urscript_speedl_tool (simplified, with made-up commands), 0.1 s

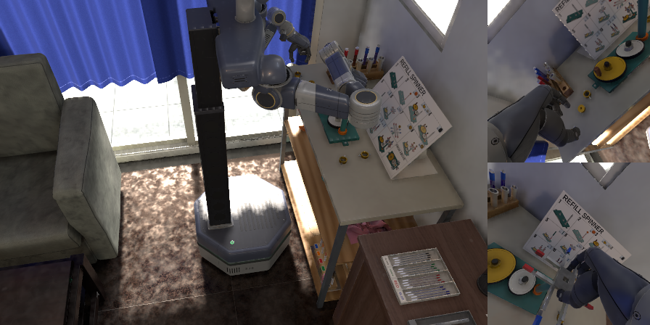R 399 1045 1258, 0 100 -1, 99 0 16, 26, tips 17 18 124, 16 72 125, 7 45 62, -10 43 56, -22 42 51. L 236 1120 1596, 0 100 0, -100 0 2, 29, tips 15 -17 124, 15 -77 126, 6 -44 74, -10 -40 66, -21 -39 60. Base. Camera 2069, -1 75 66, 100 2 0

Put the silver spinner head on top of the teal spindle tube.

right: speedl(in_tool([0.001, 0.004, 0.027, 0.00, 0.00, 0.00]), a=5)
right: rq_move(227)
right: set_thumb([0.000, 0.000, 0.000])
right: set_index([0.000, 0.000, 0.000])
right: set_middle([0.000, 0.000, 0.000])
right: set_ring([0.000, 0.000, 0.000])
right: set_little([0.000, 0.000, 0.000])
left: speedl(in_tool([0.000, 0.000, 0.000, 0.00, 0.00, 0.00]), a=5)
left: rq_move(180)
left: set_thumb([0.000, 0.000, 0.000])
left: set_index([0.000, 0.000, 0.000])
left: set_middle([0.000, 0.000, 0.000])
left: set_ring([0.000, 0.000, 0.000])
left: set_little([0.000, 0.000, 0.000])
set_base([0.000, 0.000, 0.00])
